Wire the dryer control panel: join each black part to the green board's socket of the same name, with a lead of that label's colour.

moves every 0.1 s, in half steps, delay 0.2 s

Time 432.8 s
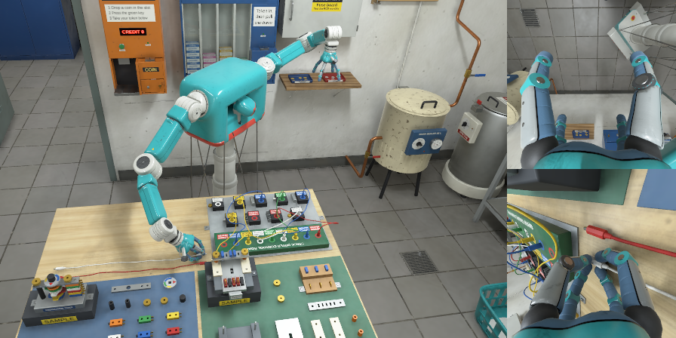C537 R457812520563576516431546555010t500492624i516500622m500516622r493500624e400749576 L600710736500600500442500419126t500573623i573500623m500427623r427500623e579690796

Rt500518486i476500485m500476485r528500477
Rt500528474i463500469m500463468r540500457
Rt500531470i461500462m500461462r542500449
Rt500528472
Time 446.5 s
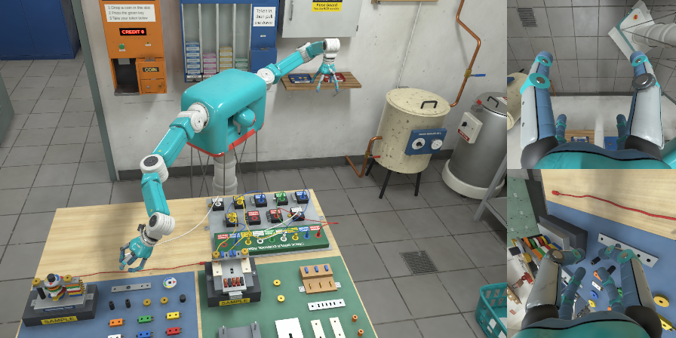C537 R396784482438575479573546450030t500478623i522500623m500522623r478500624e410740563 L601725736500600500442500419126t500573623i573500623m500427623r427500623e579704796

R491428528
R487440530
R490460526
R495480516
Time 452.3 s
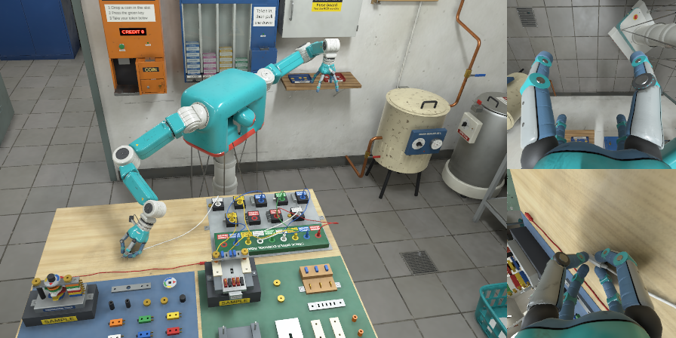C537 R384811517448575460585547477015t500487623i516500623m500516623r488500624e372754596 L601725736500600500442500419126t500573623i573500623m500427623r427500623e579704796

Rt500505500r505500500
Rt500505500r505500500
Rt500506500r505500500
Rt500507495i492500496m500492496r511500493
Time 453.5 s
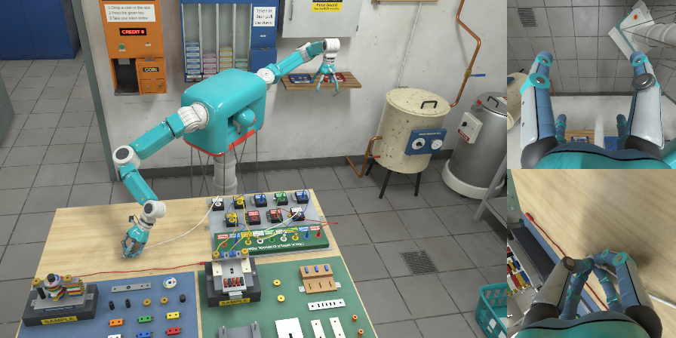C537 R384811517448575460585547477002t500497620i513500621m500512621r495500622e373754596 L601725736500600500442500419126t500573623i573500623m500427623r427500623e579704796

hold
R500474500
R503442501
R514408501503500496500t500525477i463500466m500464466r538500457
R530388504504502491500t500521483i468500475m500469475r534500467
R550384507508506482500t500519485i470500477m500471477r532500470
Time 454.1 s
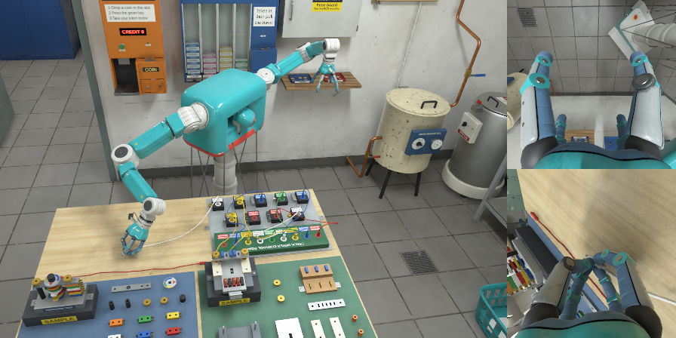C537 R385803517448576460585546477002t500497620i513500621m500512621r495500622e371749596 L600725736500600500442500419126t500573623i573500623m500427623r427500623e579704796

R568394508512508473500t500522481i467500472m500468472r535500464
R589414508514508467500t500525478i464500467m500465467r538500458e526462456
R603430511516510463500t500527474i462500461m500462462r540500452e525432454
R613448513517512461500e531424453
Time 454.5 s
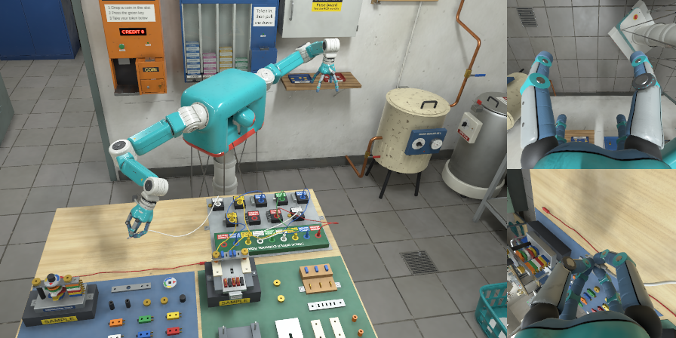C537 R398780518460586468591533476002t500497620i513500621m500512621r495500623e374741589 L600725736500600500442500419126t500573623i573500623m500427623r427500623e579704796

R618466514519512460500e537452456
R622478514520512457500
R622486514520510454500
R623490516520510454500
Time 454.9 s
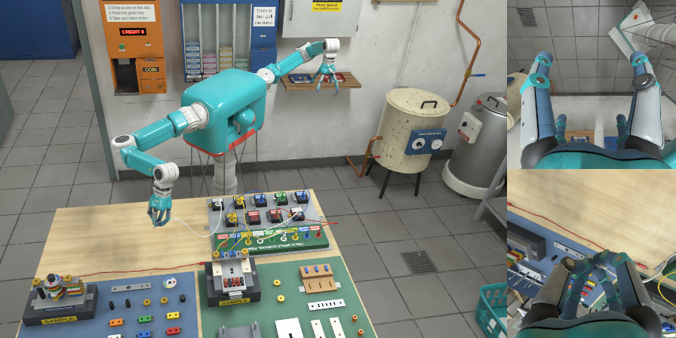C537 R424770521485597482595509470002t500497620i513500621m500512621r495500622e382730579 L601725736500600500442500419126t500573623i573500623m500427623r427500623e579705796

R623494516520512454500
R626500517520512454500
R625504515519512455500e544548473
R626508517519512455500e548566475
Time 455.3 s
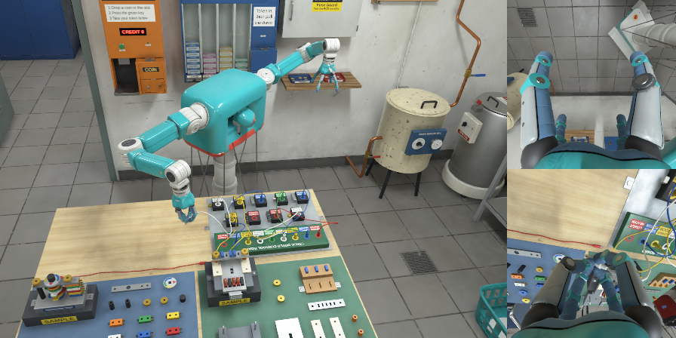C537 R452769525518598497590483461002t500497620i513500621m500512621r495500622e390731572 L600725736500600500442500419126t500573623i573500623m500427623r427500623e579704796

R629514517519512455500e551570481
R626520517516510459500
R624528518515510462500
R619544516514510464500
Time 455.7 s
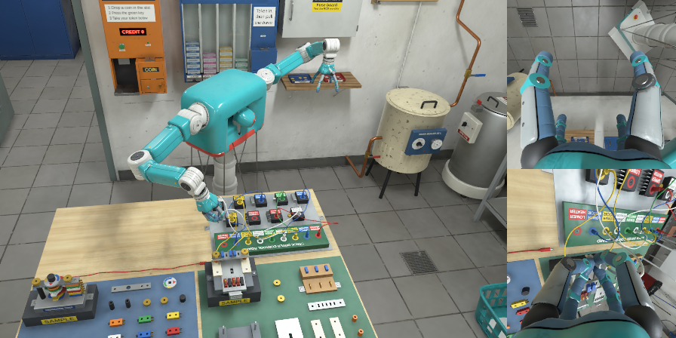C537 R481771529549587507577462449002t500497620i513500621m500512621r495500622e402745567 L601725736500600500442500419126t500573623i573500623m500427623r427500623e579704796

R611558514512508468500
R591578511509506479500
R565590510503504489500
R535578506
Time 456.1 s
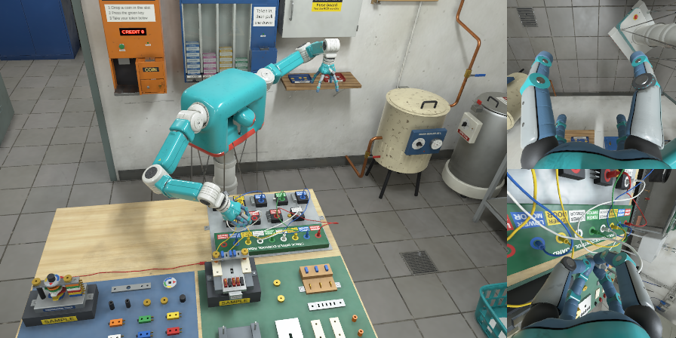C537 R508782532569572512562450440002t500497620i513500621m500512621r495500622e416762568 L601725736500600500442500419126t500573623i573500623m500427623r427500623e579704796

R513556502
R503530501t500525477i463500465m500464465r538500456
Rt500521483i469500474m500469474r534500467
R498498501t500519485i470500477m500471477r532500470
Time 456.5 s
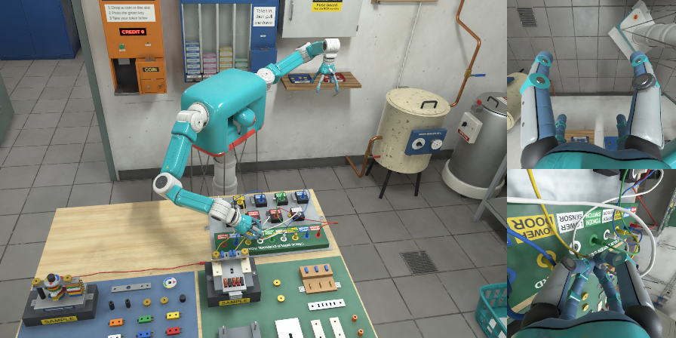C537 R515798533571570512560449438002t500497620i513500621m500512621r495500622e420768571 L601725736500600500442500419126t500573623i573500623m500427623r427500623e579704796

hold
hold
hold
R498496501
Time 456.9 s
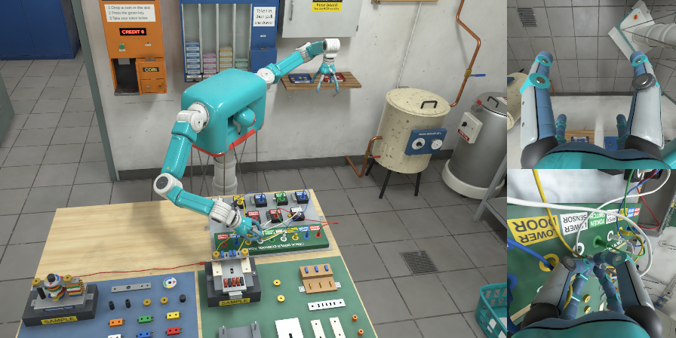C537 R515798533571570511560449439002t500497620i513500621m500512621r495500623e420768571 L601725736500600500442500419126t500573623i573500623m500427623r427500623e579704796

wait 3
R496504505
R493512508498500501500
R495516507
R497514504
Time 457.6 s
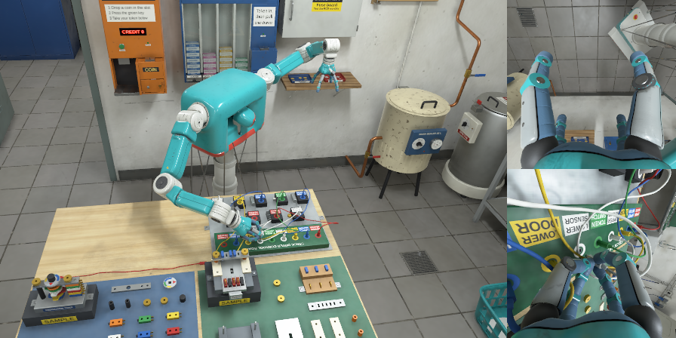C537 R514800534571570511560449439002t500497620i513500621m500512621r495500623e419769571 L601725736500600500442500419126t500573623i573500623m500427623r427500623e579704796

R498512501
R500510500
R500508500
R498508501t500522481i467500472m500467472r536500464
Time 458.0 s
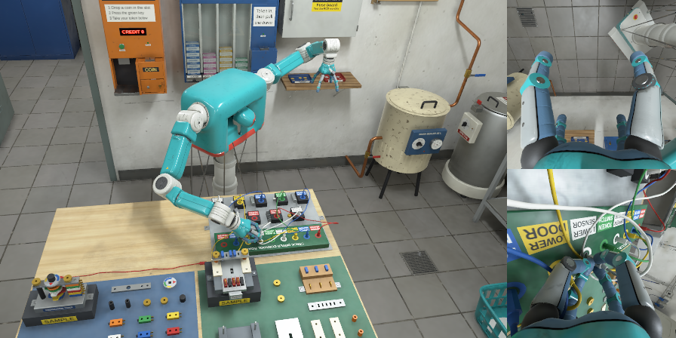C537 R514803534570570511561449439002t500497620i513500621m500512621r495500623e419770572 L601725736500600500442500419126t500573623i573500623m500427623r427500623e579704796

R498508501t500525478i464500467m500465467r538500458
Rt500527474i462500461m500462462r540500452
hold
hold
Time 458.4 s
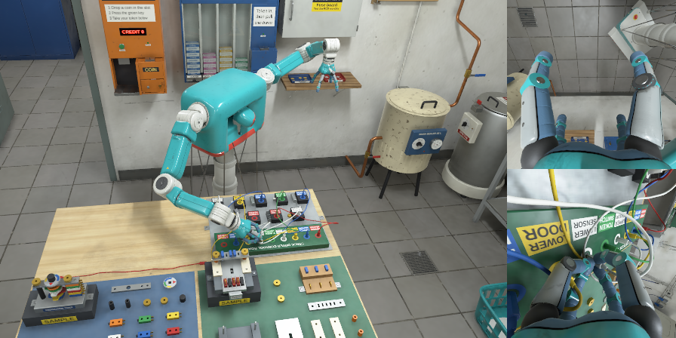C537 R514803534571570511560448439002t500497620i513500621m500512621r495500622e419770572 L600725736500600500442500419126t500573623i573500623m500427623r427500623e579704796

R498514501
R498520501
R497524499
R496524500i462500462
R496522500
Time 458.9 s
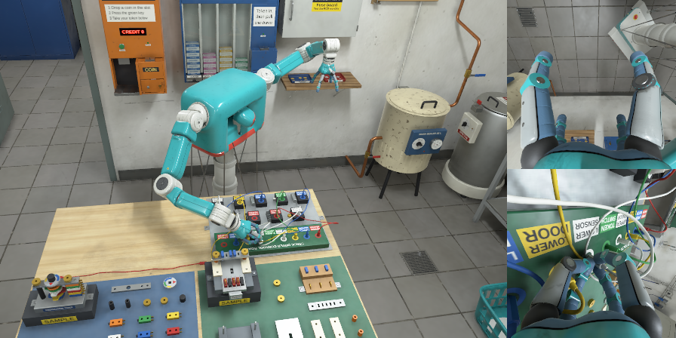C537 R514805534571570511560448439001t500497620i513500621m500512621r495500622e420771573 L600725736500600500442500419126t500573623i573500623m500427623r427500623e579704796

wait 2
R496512500
R496504500
R496498500
R496492500
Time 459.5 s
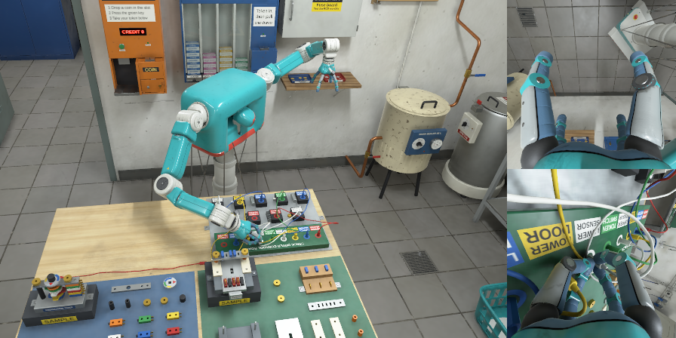C537 R514805534570570511561448440001t500497620i513500621m500512621r495500622e420771573 L601725736500600500442500419126t500573623i573500623m500427623r427500623e579704796

hold
hold
hold
hold
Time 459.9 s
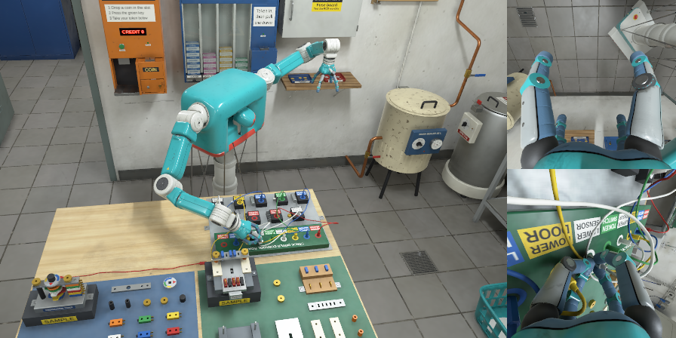C537 R514804534570571511561449439001t500497620i513500621m500512621r495500622e419771572 L601725736500600500442500419126t500573623i573500623m500427623r427500623e579704796

Rt500526475
R497496499t500520482i467500471m500467471r534500465
Rt500502495i485500490m500485490r513500488
Rt500485502i504500500m500505500r489500499
R496492500t500482504i509500502m500510502r483500501
R495486498i510500502m500510502r481500502
R486470499t500492502i509500502m500509502r482500503
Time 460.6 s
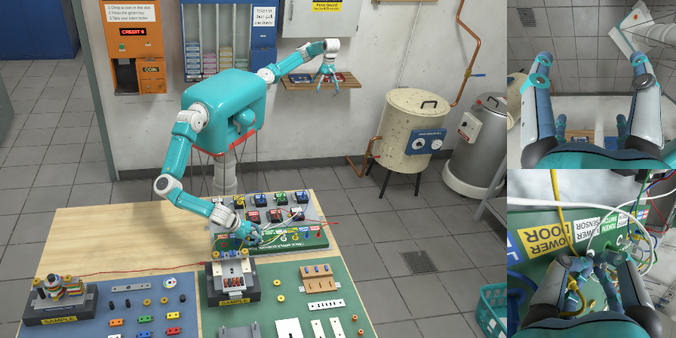C537 R514804534570571511561449439016t500486621i516500622m500516621r490500620e419771572 L601725736500600500442500419126t500573623i573500623m500427623r427500623e579704796

R474452498i503500501m500503501r486500502
R469428497504506500500r496500501
R469412497513514502500i498500500m500499500r503500500
R477418499525526504500r505500500
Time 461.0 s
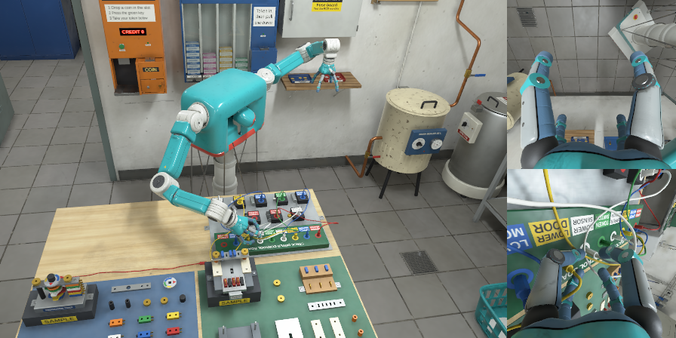C537 R509794534570570510559450437031t500479623i523500623m500523623r473500623e414766571 L601725736500600500442500419126t500573623i573500623m500427623r427500623e579704796

R482434501535536506500m500499500
R482444501539540508500
R479448500539540508500
R476454498538542506500r501500500
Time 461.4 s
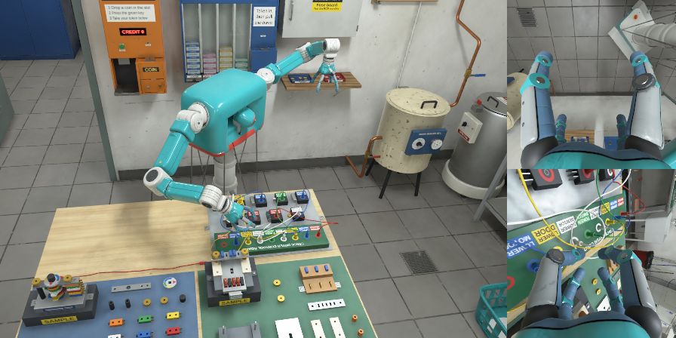C537 R505779533569571509543470415030t500479623i522500623m500522623r477500623e410759569 L601725736500600500442500419126t500573623i573500623m500427623r427500623e579704796

R469462494541542507500
R466470492541542507500
R463478491539540508500
R461484492539540508500
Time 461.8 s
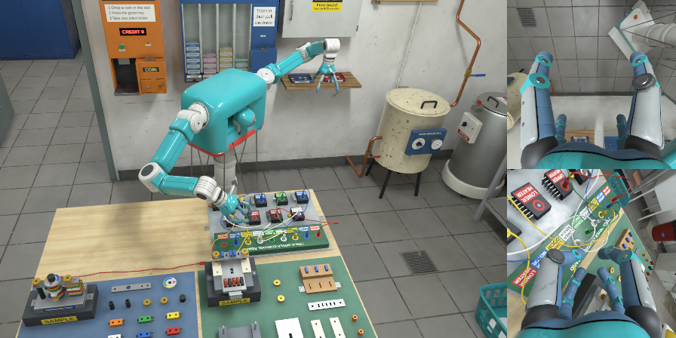C537 R498770532568572508513499401030t500479623i522500623m500522623r478500623e406753568 L601725736500600500442500419126t500573623i573500623m500427623r427500623e579704796

R462486489539542508500
R462490489539542508500
R462492489539542508500
R462494489539542508500
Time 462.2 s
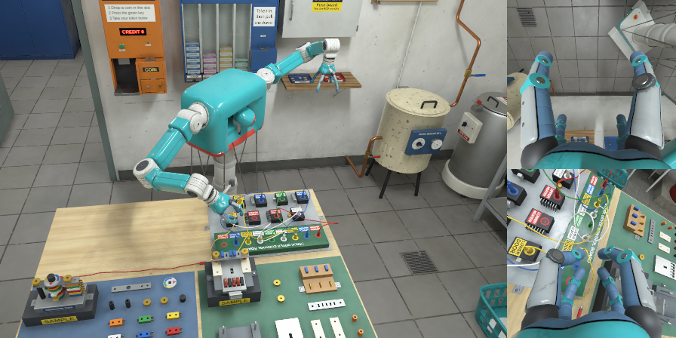C537 R490768530567574509481528406030t500479623i522500623m500522623r478500623e401749569 L601725736500600500442500419126t500573623i573500623m500427623r427500623e579704796

R462494489539542508500
R464496488538540506500
R463498486538540506500
R463498486541542507500
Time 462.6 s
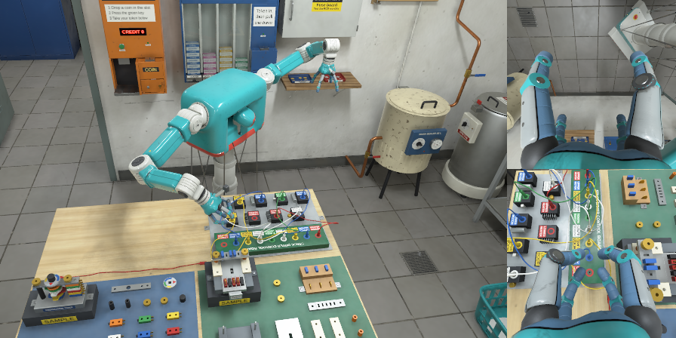C537 R482767527565575510452551429030t500479623i522500623m500522623r478500623e397746570 L601725736500600500442500419126t500573623i573500623m500427623r427500623e579704796

R463502486539542508500
R463504486539542508500e483484507
R463508486539542508500e485484506
R462512485539540508500e490486503
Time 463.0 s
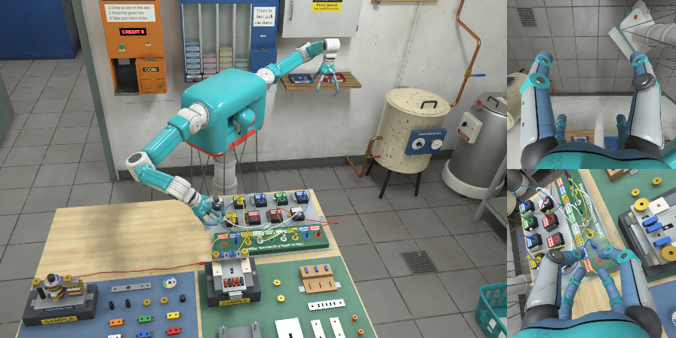C537 R474768524564576511431564466030t500479623i522500623m500522623r478500623e393743572 L601725736500600500442500419126t500573623i573500623m500427623r427500623e579704796

R463518484539540508500e493494504
R467526486539540508500
R470532487539542508500
R474540487539542508500
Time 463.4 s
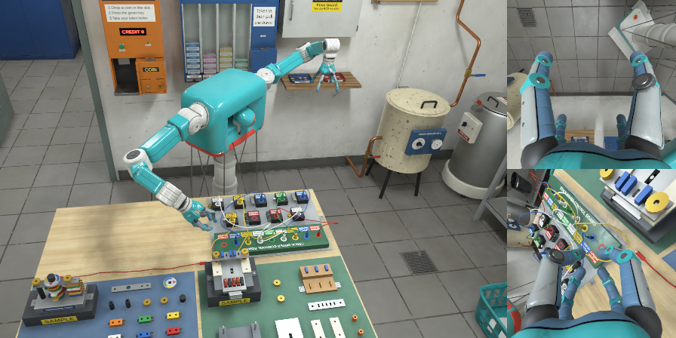C537 R466772521563576514423563509030t500479623i522500623m500522623r478500623e392741573 L601725736500600500442500419126t500573623i573500623m500427623r427500623e579704796

R477548488536540507500
R482560489531534506500
R484570493524526505500
R491564496514514504500
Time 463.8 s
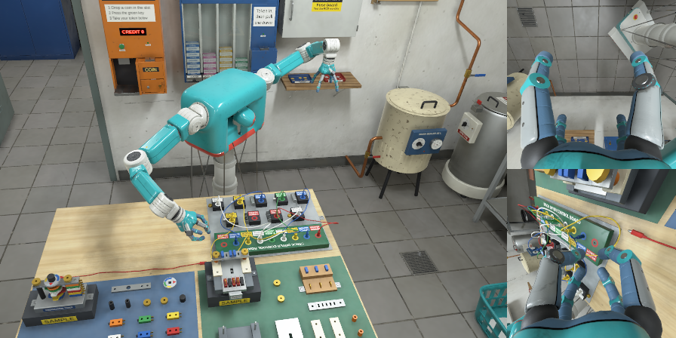C537 R461784518564575516428551548030t500479623i522500623m500522623r478500623e392744573 L600725736500600500442500419126t500573623i573500623m500427623r427500623e579704796

R495550498
R498526501
R500506500
hold
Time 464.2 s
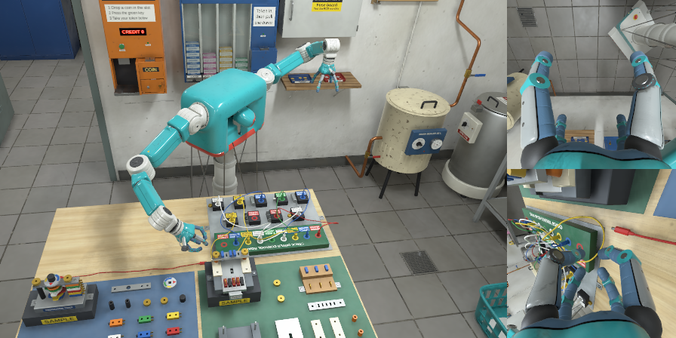C537 R459795517563576516431546555030t500479623i522500623m500522623r478500623e394749574 L601725736500600500442500419126t500573623i573500623m500427623r427500623e579704796

hold
R499514487
R501534472
R504554466
R505564468
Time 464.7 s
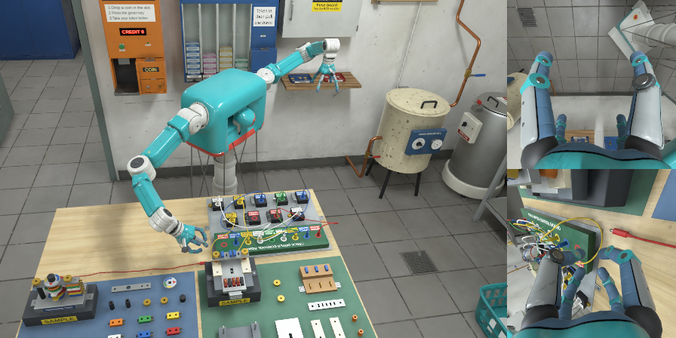C537 R459798515563576516431546555030t500479623i522500623m500522623r478500623e398752572 L600725736500600500442500419126t500573623i573500623m500427623r427500623e579704796

R503556480
R501540493
R499520498
R498508501
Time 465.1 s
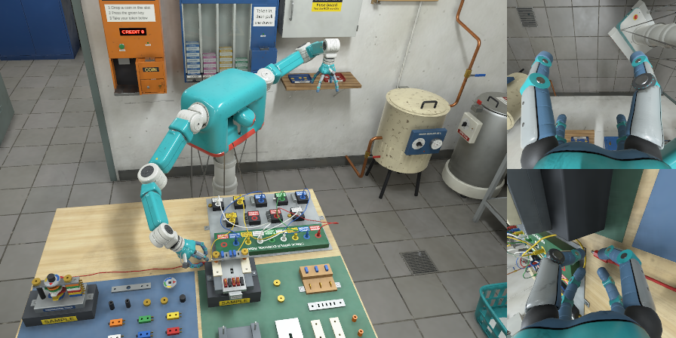C537 R460810510563575517431546555030t500479623i522500623m500522623r478500623e407757569 L601725736500600500442500419126t500573623i573500623m500427623r427500623e579704796

Ri502500501
Ri503500501m500503501 L499498498
Rt500504500i498500501m500499501r504500500
Rt500505500i497500501m500497501r505500500
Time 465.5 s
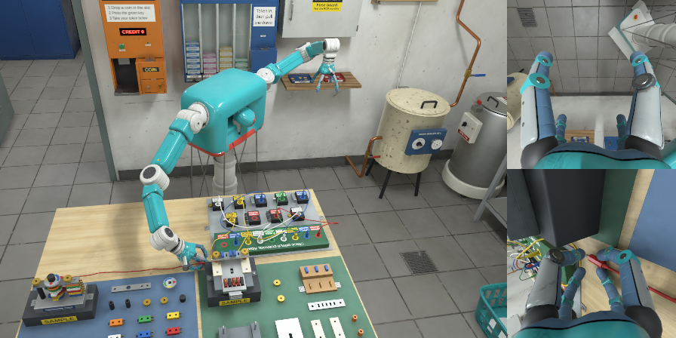C537 R460811509563576516431547555027t500479623i519500622m500519622r478500623e408758569 L601725736500600500442500419126t500573623i573500623m500427623r427500623e579704796

Rt500505500i497500501r505500500
Rt500505500i496500501m500497501r505500500
Rt500505500i502500501m500502501r505500500
Rt500505500i502500500r506500500
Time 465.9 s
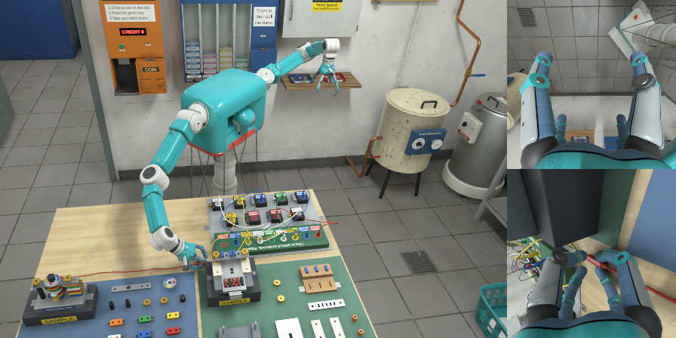C537 R460811509563576516430546555019t500483623i516500623m500516623r483500623e408758569 L600725736500600500442500419126t500573623i573500623m500427623r427500623e579704796

Rt500505500m500503500r506500500
Rt500505500r506500500
Rt500505500r506500500
Rt500505500r506500499
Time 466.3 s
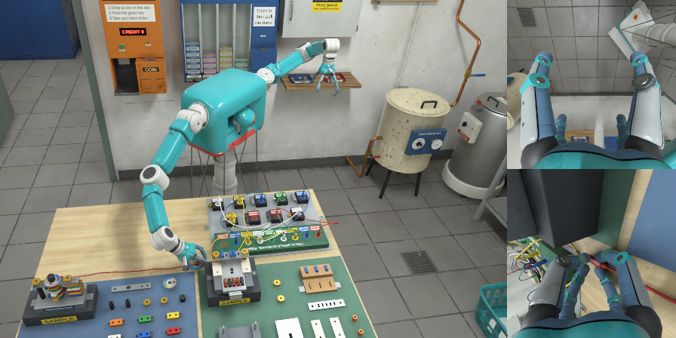C537 R460812509563576516430546555013t500489623i516500622m500516622r488500624e408758569 L600725736500600500442500419126t500573623i573500623m500427623r427500623e579704796

Rt500505500r507500499
Rt500507495i491500496m500492497r512500493
Rt500520484i473500482m500474483r529500476
Rt500529472i461500465m500462466r539500456
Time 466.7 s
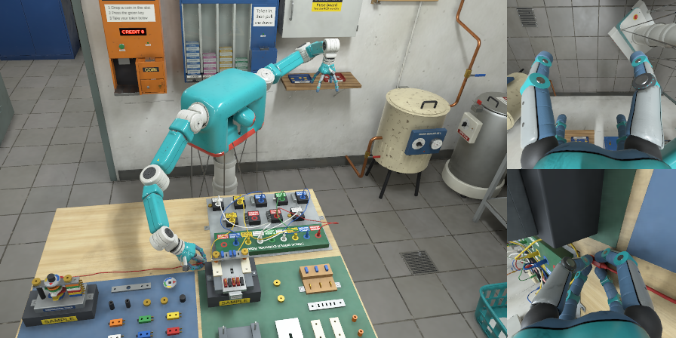C537 R460812509563576516431547555009t500493624i516500622m500516622r492500624e408758569 L600725736500600500442500419126t500573623i573500623m500427623r427500623e579704796

Rt500530471i461500461m500461462r540500451
R498502501r539500453
Rt500526475
hold
